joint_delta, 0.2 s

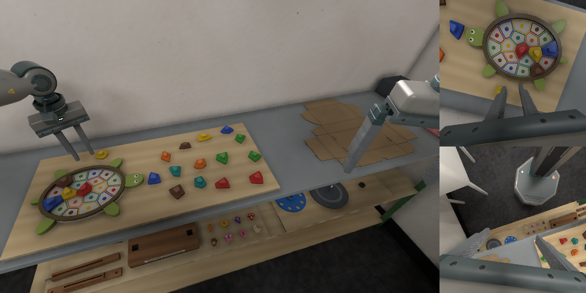R joints 104 52 -77 128 -68 103 -100, 440 -241 262, 0 0 -100, 0 100 0, 128. L joints 97 78 -102 103 -90 84 -105, 508 547 71, -1 0 -100, -77 63 0, 33. Torso joints 645. Base. Camera 135 18 573, 69 14 -71, 20 -98 0

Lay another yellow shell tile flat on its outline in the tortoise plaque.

R500501500503501499502500 L492443484445502472519500 T501 B500500500
